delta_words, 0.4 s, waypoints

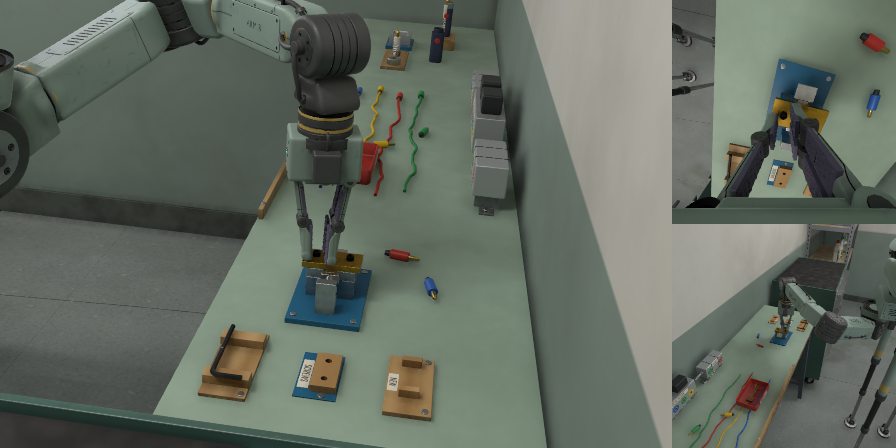R 6 469 899, 0 100 0, 99 0 11, 15. Base. Camera 543, 3 44 90, 100 -6 0

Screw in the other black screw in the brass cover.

R right 5 away 3 ccw 54
